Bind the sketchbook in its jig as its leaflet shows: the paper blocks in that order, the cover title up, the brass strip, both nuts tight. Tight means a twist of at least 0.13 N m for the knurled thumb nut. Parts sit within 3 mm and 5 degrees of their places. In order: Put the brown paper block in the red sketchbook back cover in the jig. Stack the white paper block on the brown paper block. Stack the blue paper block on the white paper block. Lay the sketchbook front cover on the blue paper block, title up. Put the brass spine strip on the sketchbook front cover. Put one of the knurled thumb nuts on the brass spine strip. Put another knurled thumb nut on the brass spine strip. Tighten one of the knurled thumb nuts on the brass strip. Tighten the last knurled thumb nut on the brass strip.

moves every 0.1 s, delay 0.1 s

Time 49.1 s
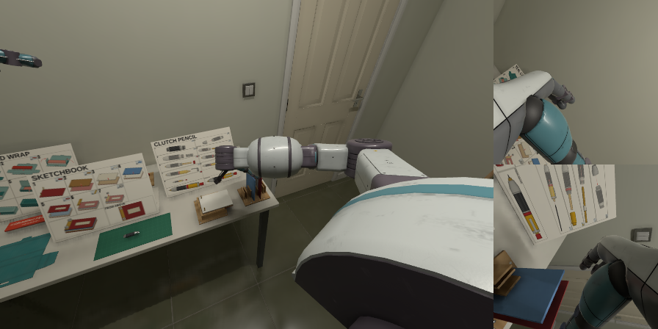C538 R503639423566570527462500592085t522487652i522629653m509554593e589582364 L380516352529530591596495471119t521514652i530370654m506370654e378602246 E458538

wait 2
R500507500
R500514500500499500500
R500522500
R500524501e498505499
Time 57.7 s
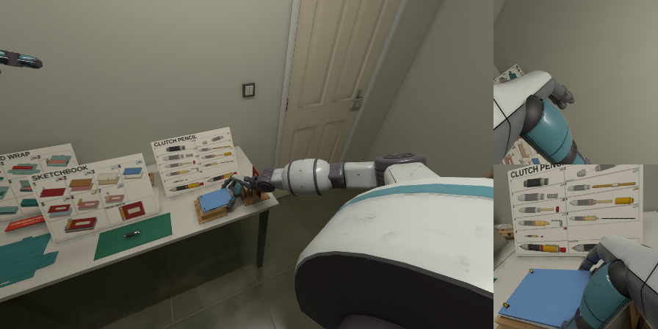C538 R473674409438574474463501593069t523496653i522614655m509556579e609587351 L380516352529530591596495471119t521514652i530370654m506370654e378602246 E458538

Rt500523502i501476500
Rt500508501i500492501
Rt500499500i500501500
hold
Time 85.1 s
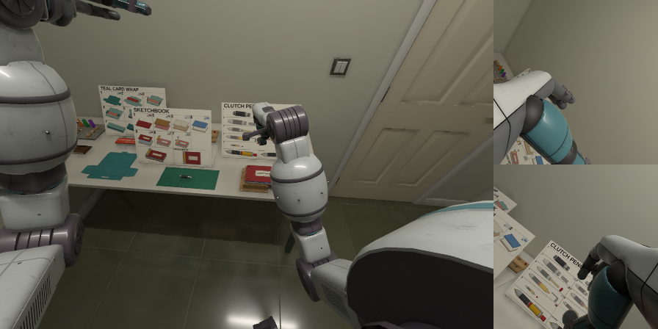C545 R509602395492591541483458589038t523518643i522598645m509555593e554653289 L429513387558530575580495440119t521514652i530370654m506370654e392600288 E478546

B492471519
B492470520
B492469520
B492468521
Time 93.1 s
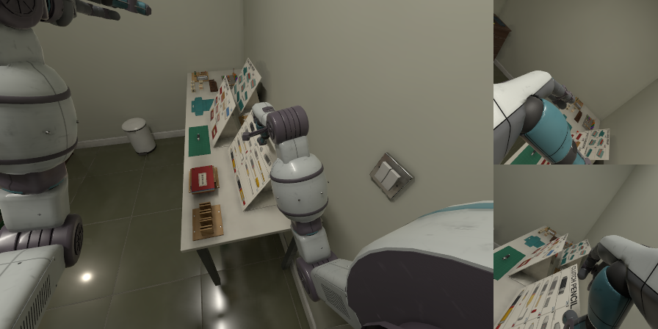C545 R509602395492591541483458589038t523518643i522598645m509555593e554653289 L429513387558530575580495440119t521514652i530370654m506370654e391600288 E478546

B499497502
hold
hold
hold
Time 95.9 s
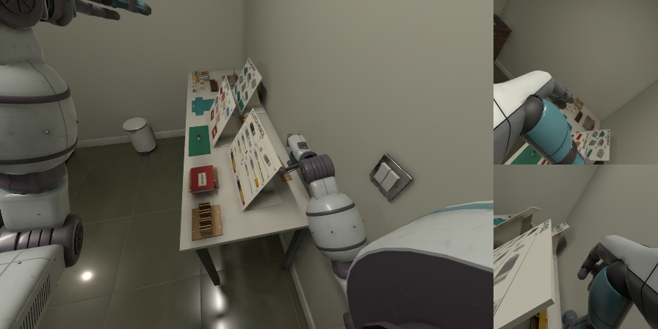C545 R544636400495586551499449586038t523518643i522598645m509555593e580657254 L429513387558530575580495440119t521514652i530370654m506370654e391599288 E478546

Re480504498
Re471506497
Re469506497
hold
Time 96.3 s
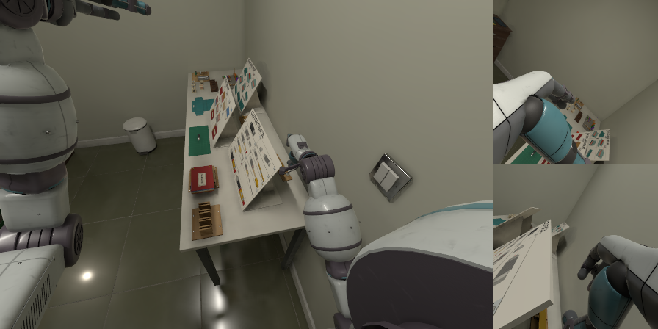C545 R544635400495586551499449586038t523518643i522598645m509555593e571659253 L429513387558530575580495440119t521514652i530370654m506370654e391600288 E478546

hold
hold
R500500500
hold
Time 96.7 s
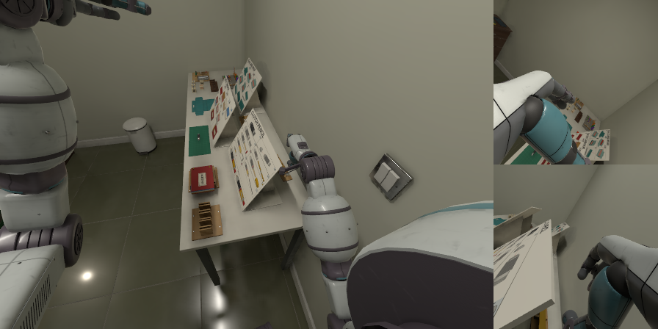C545 R544635400495586551499449586038t523518643i522598645m509555593e569659253 L429513387558530575580495440119t521514652i530370654m506370654e391599288 E478546

hold
hold
R501500501 B500501500
R504500502 B500503500
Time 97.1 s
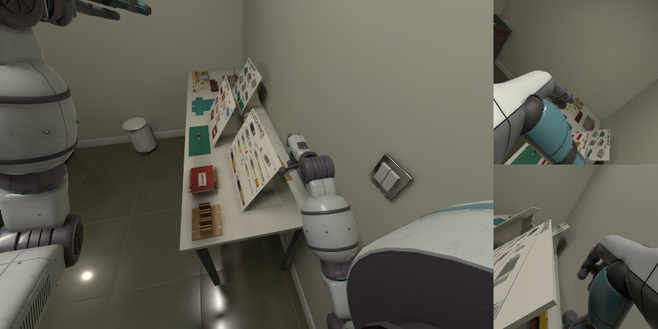C545 R544635400495586551499449586038t523518643i522598645m509555593e569659253 L429513387558530575580495440119t521514652i530370654m506370654e391599288 E478546

R507500503 B500507500
R509500503 B500510500
R510500504 B500513500
R511499504 B500514500
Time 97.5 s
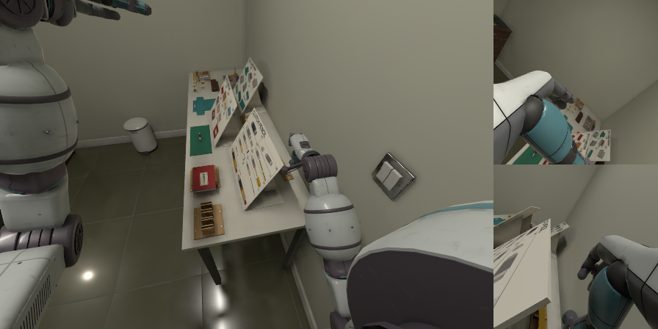C545 R547635401495586551499449586038t523518643i522598645m509555593e571659254 L429513387558531576580495440119t521514652i530370654m506370654e392599288 E478546

R513500505 B500515500
R513500505 B500514500
R512501505 B500513500
R510500504 B500510500
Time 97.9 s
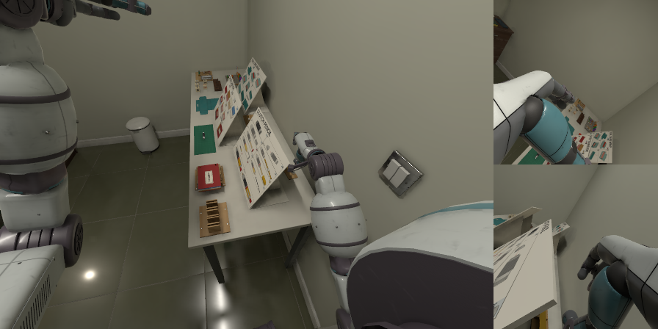C545 R552635404495586551499449586038t523518643i522598645m509555593e576658256 L429513387558530576580495440119t521514652i530370654m506370654e392599289 E478546

R507500503 B500507500
B500504500
hold
hold
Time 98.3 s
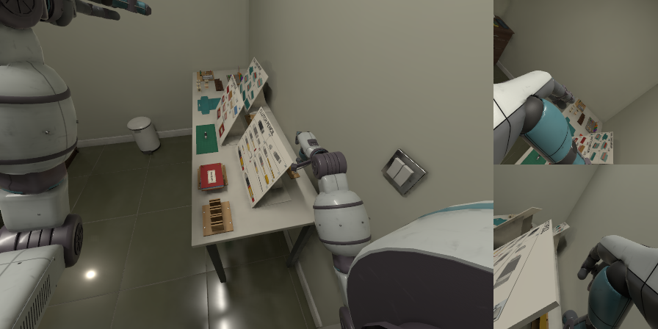C545 R554635405495586551499449586038t523518643i522598645m509555593e578657256 L429513387558530575580495440119t521514652i530370654m506370654e392599288 E478546

hold
hold
R500500500
hold
hold
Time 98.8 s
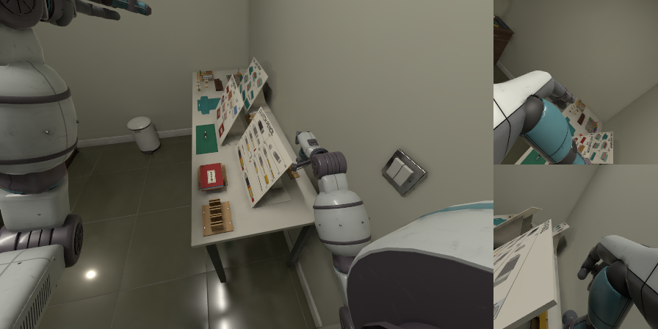C545 R554635405495586551499449586038t523518643i522598645m509555593e577658256 L429513387558530575580495440119t521514652i530370654m506370654e391599288 E478546

hold
R502504500
R503509500501500500500
R505517500e513498489
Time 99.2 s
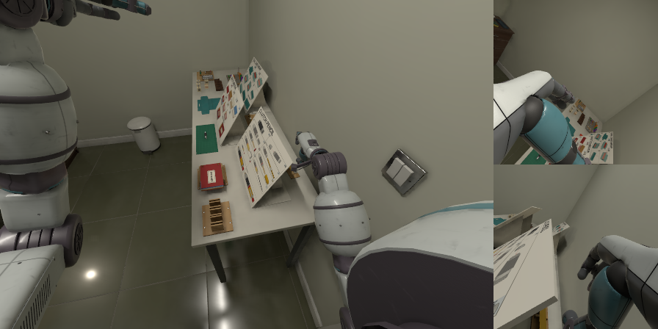C545 R555636405495586551499449586038t523518643i522598645m509555593e577657256 L429513387558530576580495440119t521514652i530370654m506370654e391599288 E478546

R507522501502500500500e523495487
R510526501502500500500e521496485
R510527501503500500500e509498485
R509529502
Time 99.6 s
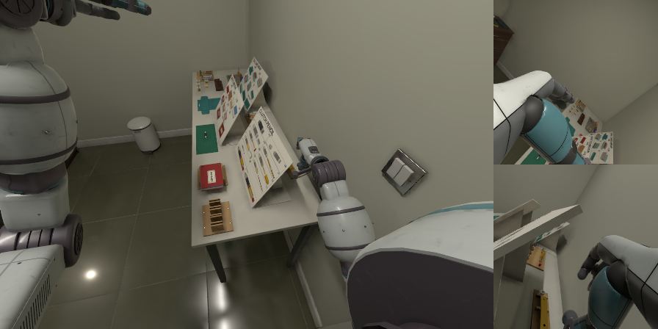C545 R558647405496584554499446584038t523518643i522598645m509555593e584656249 L429513387558531575580495440119t521514652i530370654m506370654e391599288 E478546

R507527505
R505527508498501500500
R504527510496502500500
R502525513495502500500
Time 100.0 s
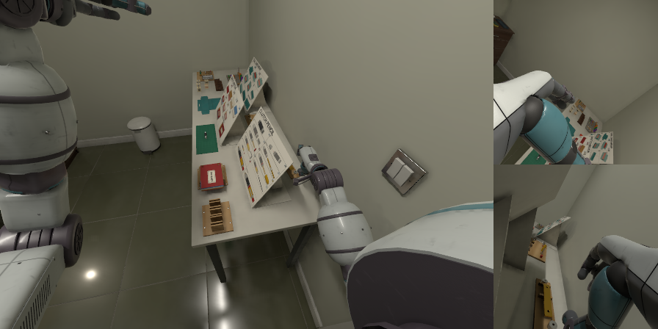C545 R561656408496585553500447585038t523518643i522598645m509555593e584656248 L429513387558530576580495440119t521514652i530370654m506370654e391599288 E478546

R502525514494502500500
R501522517493502500500
R500519520492502501500
R498515523491502501500
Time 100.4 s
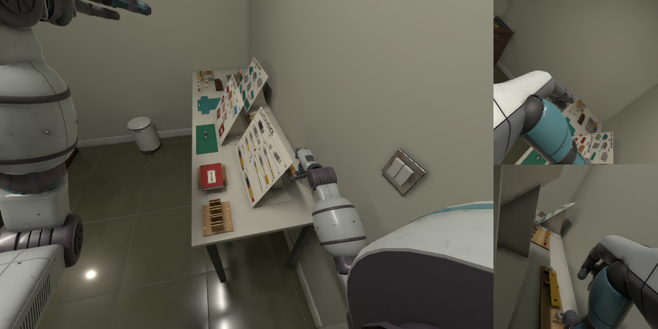C545 R561666413497589546502454589038t523518643i522598645m509555593e582657254 L429513387558530576580495440119t521514652i530370654m506370654e391599288 E478546

R497512526491502501500
R496509527491502501500
R497506525491502501500
R498504520493501500500
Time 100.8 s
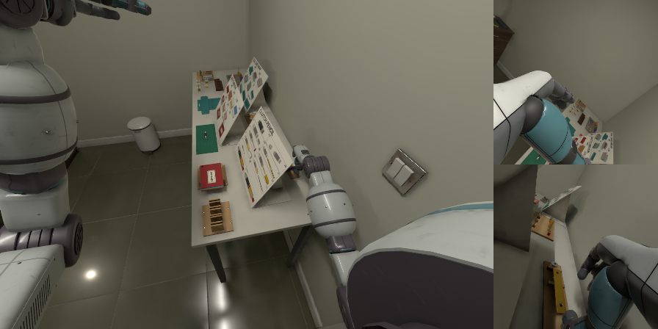C545 R560671423497594534506466594038t523518643i522598645m509555593e579655268 L429513387558530576580495440119t521514652i530370654m506370654e391599288 E478546

R498502514495501500500
R499502506
hold
hold
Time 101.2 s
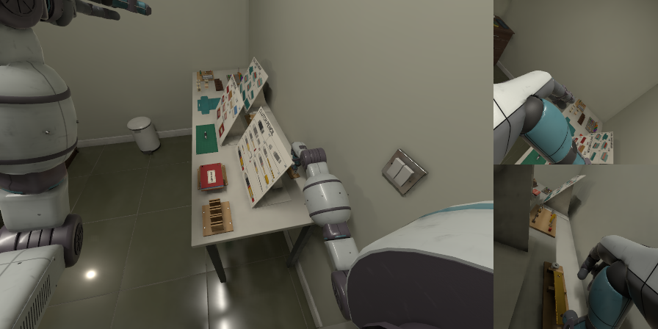C545 R560672428497596528507472596038t523518643i522598645m509555593e577654277 L429513387558530576580495440119t521514652i530370654m506370654e391599288 E478546

hold
hold
R498501502499501500500
R496502505497502500500
R494503508495504500500
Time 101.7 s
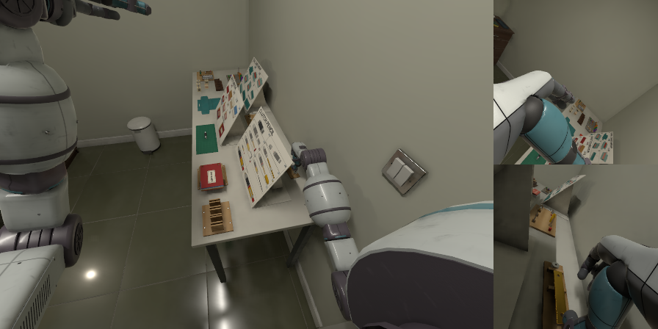C545 R559672428497596528507472596038t523518643i522598645m509555593e576654277 L429513387558530575580495440119t521514652i530370654m506370654e391599288 E478546

R493504510494505500500
R492505511493505501500
R492504511492505501500
R493504509493505500500
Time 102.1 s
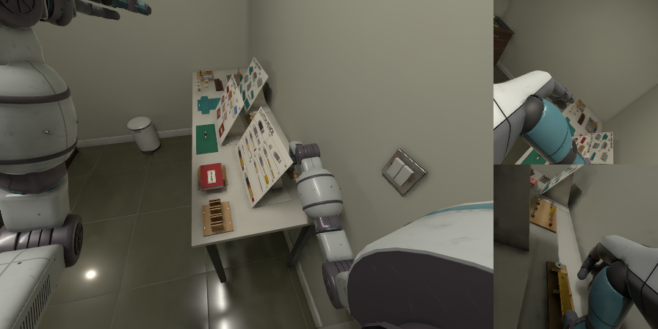C545 R557674431498598521513480597038t523518643i522598645m509555593e571653284 L429513387558530576580495440119t521514652i530370654m506370654e392599288 E478546

R493505507494505499500
R495507505495504499500
R497507503497503499500
R499508502498502499500
